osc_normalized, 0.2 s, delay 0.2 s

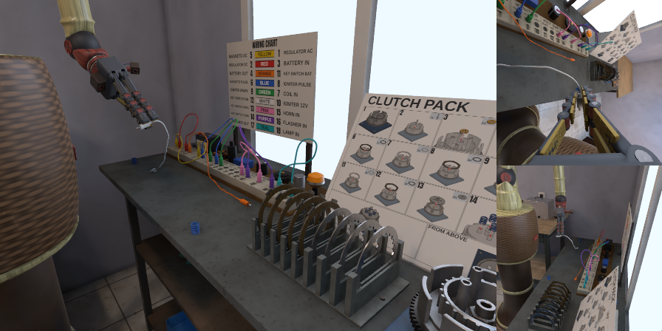R 373 28 214, 23 -74 -63, 2 -65 76, 11. Camera 104 -704 330, 59 74 -31, 78 -63 -3

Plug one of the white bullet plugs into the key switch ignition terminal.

[0.184, -0.167, -0.079, 0.077, -0.330, 0.181, 1.00]
